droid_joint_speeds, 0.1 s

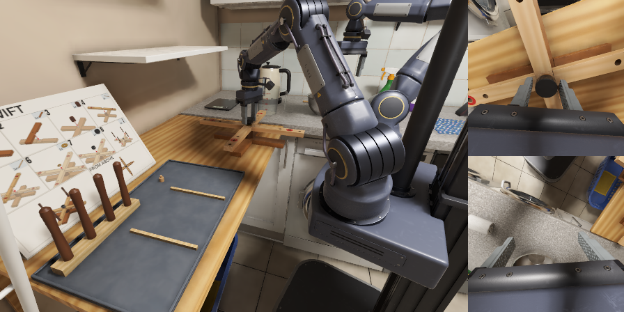R joints -17 -24 -22 107 -29 94 40, 240 -378 256, 0 0 -100, 72 70 0, 110. L joints -42 53 -15 69 -5 69 27, 503 -66 97, 0 0 -100, 12 99 0, 46. Torso joints 530. Base. Camera 30 700 401, 52 -72 -46, -81 -58 -1

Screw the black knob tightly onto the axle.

[0.00, 0.00, 0.00, 0.01, 0.00, -0.01, 0.00, 0.00, -0.28, 0.10, -0.54, -0.02, 0.47, 0.00, 1.71, 0.58, 0.002, 0.000, 0.000, 0.00]
